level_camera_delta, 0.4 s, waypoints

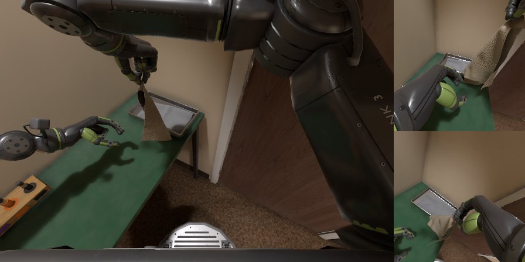R -152 246 360, -7 100 4, 37 -1 93, 0, tips 16 46 121, 24 55 123, 6 58 123, -10 43 56, -22 42 51. L -262 423 306, 73 69 4, 3 3 -100, 32, tips 15 -24 124, 24 -70 126, 6 -70 125, -10 -40 66, -21 -39 60. Base. Head 0 52. Camera 553, 0 79 62, 100 0 0

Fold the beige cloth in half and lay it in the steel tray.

R500500500t500504499i499498499m500498499r500499501l501499501 L513498496499486494501t500500500m500500500r500500500l500500500 B500500500 E499500
